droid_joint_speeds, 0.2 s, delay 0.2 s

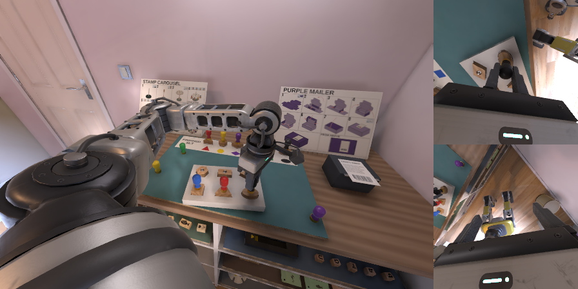R joints 155 40 -109 103 -37 104 -118, 301 -160 394, 0 0 -100, 0 -100 0, 110. L joints 75 58 -72 123 -94 99 161, 365 220 99, 0 0 -100, -99 -13 0, 25. Torso joints 410. Base. Head 50 35. Camera 97 67 440, 53 63 -57, 76 -64 0

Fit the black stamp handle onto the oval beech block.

[0.00, 0.00, 0.00, 0.00, 0.00, 0.00, 0.00, 0.00, -0.01, 0.00, -0.01, -0.01, -0.01, -0.01, -1.05, 1.00, 0.000, 0.000, 0.000, 0.00, 0.00, 0.00]
